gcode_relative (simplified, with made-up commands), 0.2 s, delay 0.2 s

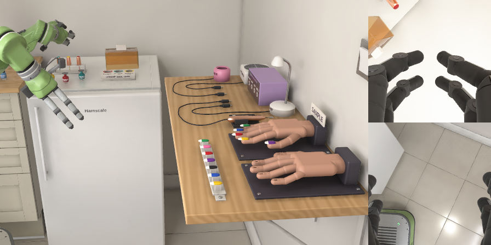R 402 -421 88, 53 8 -85, 7 -100 -5, 126, tips 18 -74 147, 18 74 147, -18 74 147, -18 -74 147. L 590 273 160, 53 82 -22, -57 54 62, 15, tips 18 16 146, 18 -15 146, -18 -16 146, -18 16 147. Base. Camera 131 -1641 578, 44 81 -40, 88 -48 0

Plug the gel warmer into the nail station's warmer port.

T1 G91 G1 X-0.3 Y-0.4 Z-0.1
T2 G91 G1 X10.1 Y-8.3 Z56.9 A19.6 B0.1 C-1.1 S15.5
